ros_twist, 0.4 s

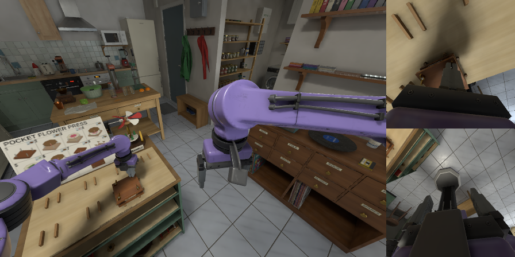R 340 -114 1227, 0 0 -100, 0 -100 0, 94. L 623 248 938, 0 0 -100, -14 -99 0, 2. Camera 137 -12 1537, 81 -11 -57, -14 -99 0

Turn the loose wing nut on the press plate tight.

right_twist: {linear: {x: 0.000, y: 0.000, z: 0.000}, angular: {x: 0.00, y: 0.00, z: 0.00}}
right_gripper: {position: 0.094}
left_twist: {linear: {x: 0.002, y: 0.000, z: 0.000}, angular: {x: 0.00, y: -0.01, z: 0.00}}
left_gripper: {position: 0.022}
